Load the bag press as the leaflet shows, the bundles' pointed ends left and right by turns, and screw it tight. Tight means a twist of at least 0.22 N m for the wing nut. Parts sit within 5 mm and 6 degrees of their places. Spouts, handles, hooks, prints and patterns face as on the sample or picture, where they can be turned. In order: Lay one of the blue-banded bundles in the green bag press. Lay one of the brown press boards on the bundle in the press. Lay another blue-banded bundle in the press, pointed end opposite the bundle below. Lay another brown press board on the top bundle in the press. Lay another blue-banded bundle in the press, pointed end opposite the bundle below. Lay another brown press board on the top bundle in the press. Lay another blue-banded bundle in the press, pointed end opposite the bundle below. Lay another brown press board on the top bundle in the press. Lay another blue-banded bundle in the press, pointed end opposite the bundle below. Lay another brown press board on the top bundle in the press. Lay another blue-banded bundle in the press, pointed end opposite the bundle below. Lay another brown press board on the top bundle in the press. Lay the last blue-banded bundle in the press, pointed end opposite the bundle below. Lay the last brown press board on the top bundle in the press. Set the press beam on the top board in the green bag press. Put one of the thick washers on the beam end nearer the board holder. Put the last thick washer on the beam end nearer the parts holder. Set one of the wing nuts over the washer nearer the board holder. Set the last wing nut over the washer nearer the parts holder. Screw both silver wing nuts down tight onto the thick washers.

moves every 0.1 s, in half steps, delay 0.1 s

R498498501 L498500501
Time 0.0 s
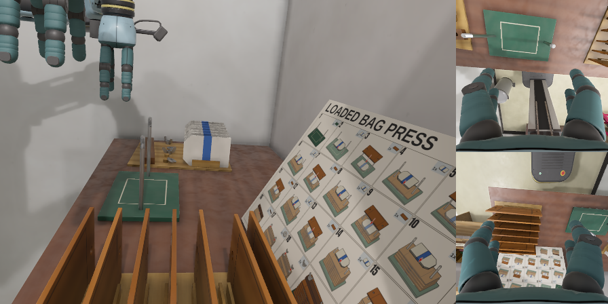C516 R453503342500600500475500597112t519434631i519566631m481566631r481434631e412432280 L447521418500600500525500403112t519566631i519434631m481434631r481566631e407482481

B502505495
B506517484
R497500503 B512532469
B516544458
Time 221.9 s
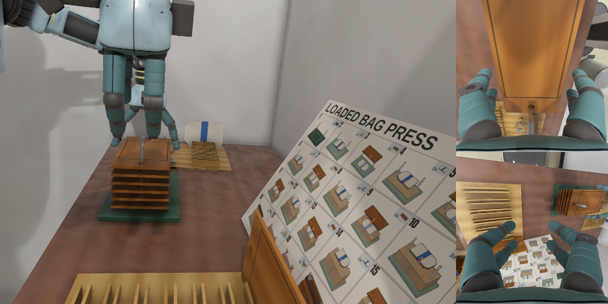C516 R476517346493593537483462591049t519467631i519533631m481533631r481467631e417482283 L457552442500600500401500484112t519569629i519431629m481430629r481569629e417499507

hold
hold
L498498501
hold
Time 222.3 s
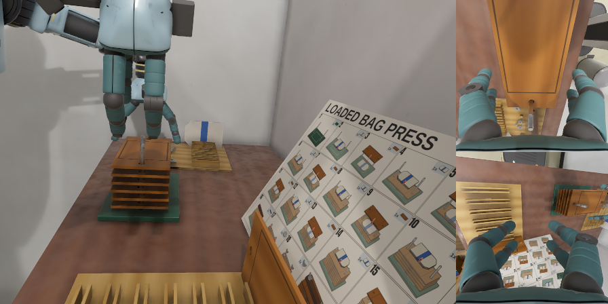C516 R476517346493593537483462591049t519467631i519533631m481533631r481467631e418482283 L457549442500600500401500484112t519569629i519431629m481431630r481569629e417499508

hold
Rt500488500i500512500m500512500r500488500 L498476501t500489502i500512502m500513502r500488502
Rt500476500i500524500m500524500r500476500 L499450503
Rt500474500i500527500m500527500r500472500 L499420511500492500500t500489501m500510501r500489501
Rt500481500 L501406525500482500500t500487500i500512500m500512500r500488500
Rm500511499r500489499 L507422555500468500500t500488500i500512500m500511500r500489500
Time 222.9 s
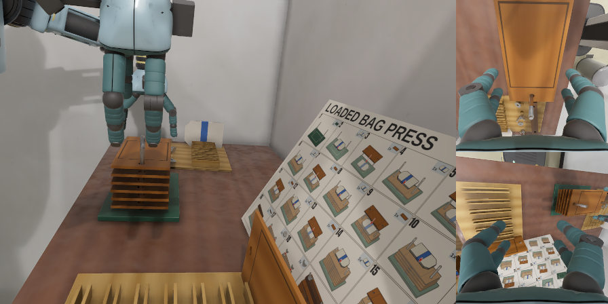C516 R476517346493593537483462591094t519444631i519554631m481554632r481445632e418482283 L457541443500600500402500482100t519557631i519442631m481443631r481558631e418495508

L512452584500458500500t500488500i500511500m500511500r500488500
L517480616500452500500t500488500i500511500m500511500r500488500
L519492634502450499500t500488500i500511500m500511500r500488500
L520498645502448499500t500488500i500511500m500511500r500488500e426476550
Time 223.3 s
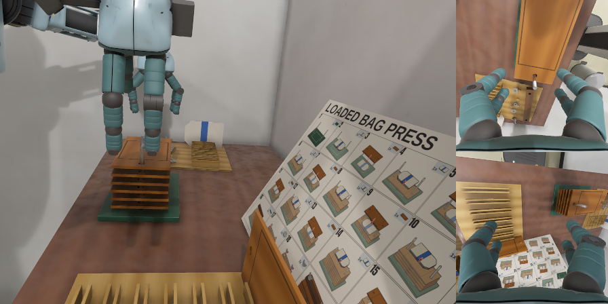C516 R476517346493593537483462591107t519438631i519561631m481561631r481439631e418482283 L459533456500600500408500460071t519542631i519455631m481455631r481544631e409491516

L520498647502448499500t500488500i500511500m500511500r500488500
L523498648502448499500t500488500i500512500m500511500r500488500
L523498648502448499500t500495500i500512500m500512500r500488500
L523500648504448499500t500495500i500510500m500507500r500495500
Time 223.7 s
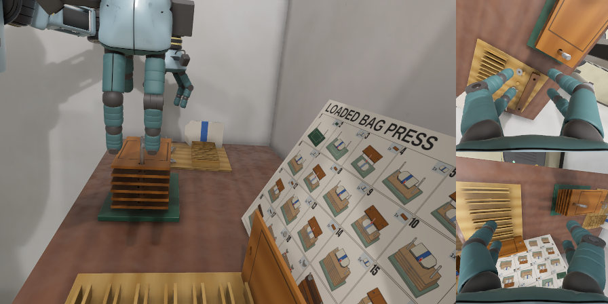C516 R476517346493593537483462591107t519438631i519561631m481561631r481439631e417482283 L463533480500600500424500435044t519528631i519467631m481467632r481531631e398488522

L522500646504448499500t500497500i500505500m500506500r500495500
L522504646504448499500i500503499m500504499r500496499
L522508646504448499500t500493498i500509497m500510497r500489497
L522518646504448499500t500499500i500502500m500502500r500498500
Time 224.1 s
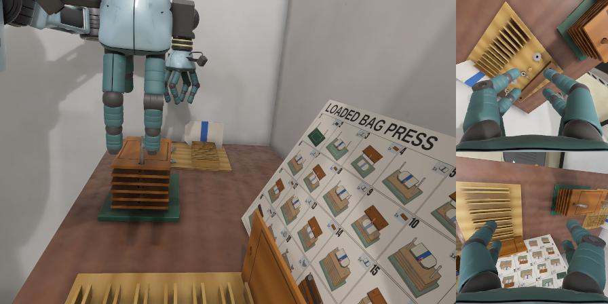C516 R476517346493593537483462591107t519438631i519561631m481561631r481439631e417482283 L467533504500600501446501416034t519524631i519475631m481475631r481525631e394487524

L522528646503448497500t500501500
L524538643503448497500r500504501
L523542642503448497500
L520544632504448499500
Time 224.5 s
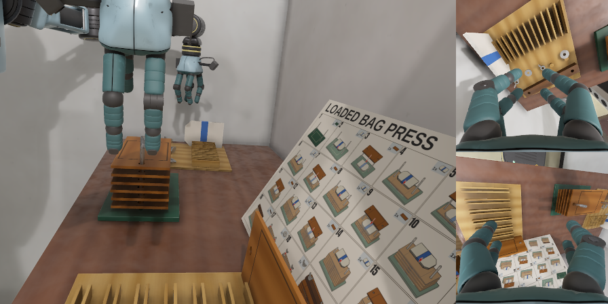C516 R476517346493593537483462591107t519438631i519561631m481561631r481439631e417482283 L471538527500600501472501404031t519524631i519477631m481476631r481523631e395488523

L517544616504448499500
L514544584504450499500
L508544554504456499500
L504536526504468499500
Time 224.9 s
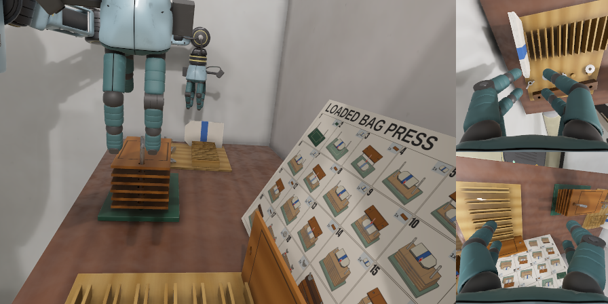C516 R476517346493593537483462591107t519438631i519561631m481561631r481439631e417482283 L474545546500600502501502400032t519524631i519476631m481476631r481524631e402490520

L500528508
L500516500502492499500
hold
hold
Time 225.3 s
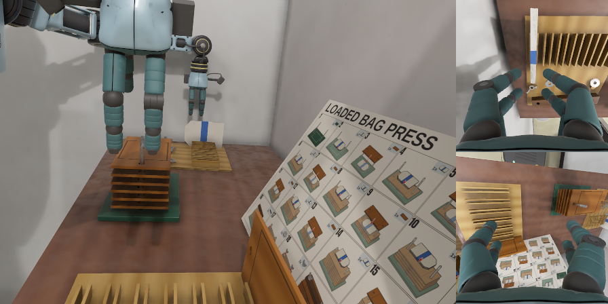C516 R476517346493593537483462591107t519438631i519561631m481561631r481439631e417482283 L475550548500600503512503401032t519524631i519476631m481476631r481524631e403491519

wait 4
L497498497
hold
hold
hold
L497502499t500496500i500505500m500505500r500495500
L497506499
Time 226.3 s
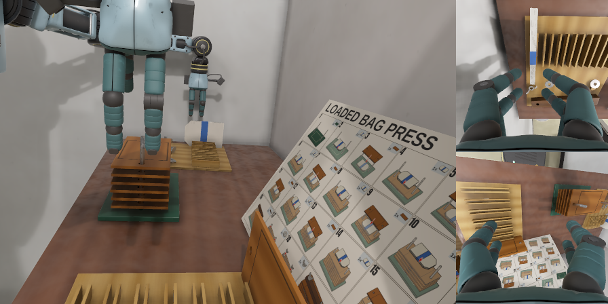C516 R476517346493593537483462591107t519438631i519561631m481561631r481439631e417482283 L475550548500600503512503401032t519524631i519476631m481476631r481524631e403491519

L499514498t500496500
L499522498497500499500t500497499i500506498m500506498r500495499
L499536498t500490497i500517494m500517494r500484495
L499544498t500497499i500506498m500506498r500494498
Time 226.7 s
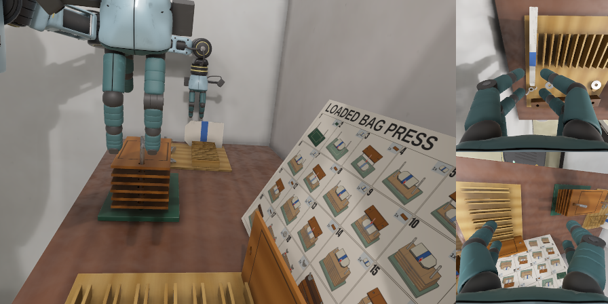C516 R476517346493593537483462591107t519438631i519561631m481561631r481439631e417482283 L475553548500600502512502401021t519519630i519483631m481482631r481518631e403493519

L499544498t500492498i500512496m500512496r500488496
L497536499t500504502i500491503m500491503r500508503
L497522499i500490503
Lt500506502i500487504m500488504r500510504
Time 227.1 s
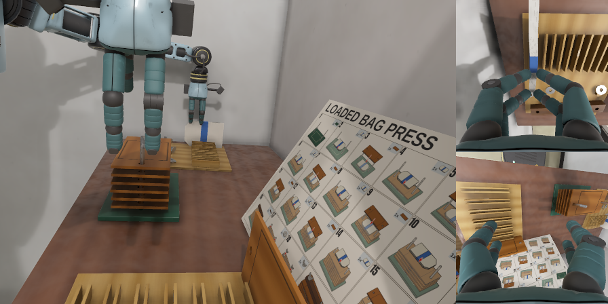C516 R475517346493593537483462591107t519438631i519561631m481561631r481439631e417482283 L475558547500600502512502401010t519515630i519489629m481489629r481512629e404495518

Lt500503501i500493502m500493502r500506502
Lt500501500i500498500m500498500r500502500
Li500501500
hold
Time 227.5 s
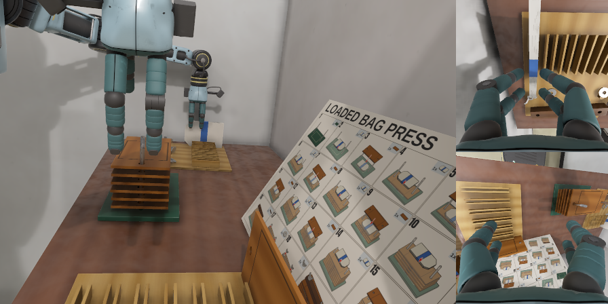C516 R476517347493593537483462591107t519438631i519561631m481561631r481439631e417482283 L475561548500600502512502401023t519519631i519480631m481480631r481519631e404495518

Lr500499500
Lt500496500i500505500m500505500r500495500
L497500499i500505500m500504500
L497500499t500496500i500505500m500504500r500495500
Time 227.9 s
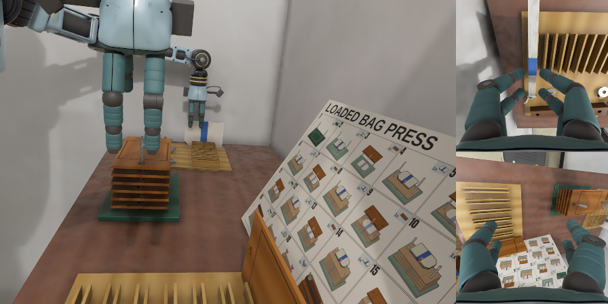C516 R476517346493593537483462591107t519438631i519561631m481561631r481439631e418482283 L475560548500600502512502401018t519517631i519483631m481483631r481517631e404495518

Lt500496500i500505500m500504500r500495500
Lt500496500i500505500m500504500r500495500
Lt500496500i500505500m500504500r500495500
Lt500501500i500501500m500505500r500499500
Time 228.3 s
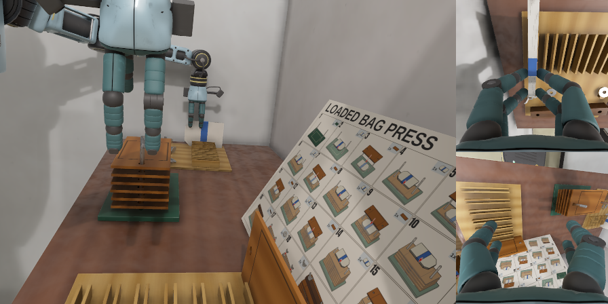C516 R476517346493593537483462591107t519438631i519561631m481561631r481439631e417482283 L475561548500600502512502401009t519513631i519488632m481487631r481512632e404495518

Lt500489495i500518491m500517492r500482491
Lt500478487i500534478m500532479r500467478
L497492499t500469480i500542465m500541466r500457464
R498498501 L497480499t500471481
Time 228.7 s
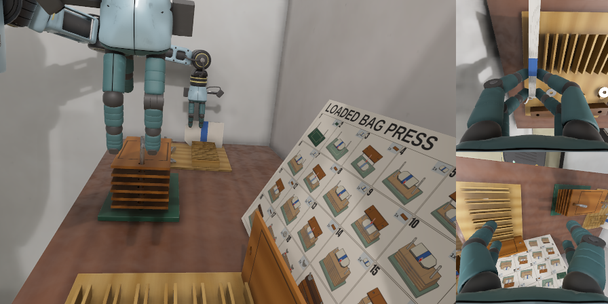C516 R476517346493593537483462591107t519438631i519561631m481561631r481439631e417482283 L475561548500600502512502401005t519510629i519490631m481490630r481510631e404495518

R500498515 L497448499t500472482
R502498535e524494516 L497416497498500501500e501486504
R507498563e541494529 L497388490489500499500e498458507
R511498589e555494542 L497374482478500496500e504456505
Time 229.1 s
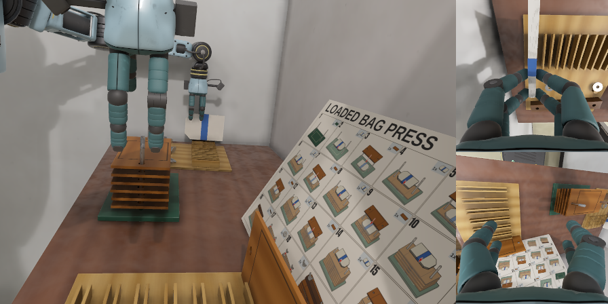C516 R476517351493593537483462591107t519438631i519561631m481561631r481439631e420481285 L475550547500600500512500401004t519510629i519490631m481490630r481510630e403492519

R514498605 L496370459467500496500
R514498613 L494378435458498494500
R515498615 L492404400453498491500
R515496615 L490436375450498493500
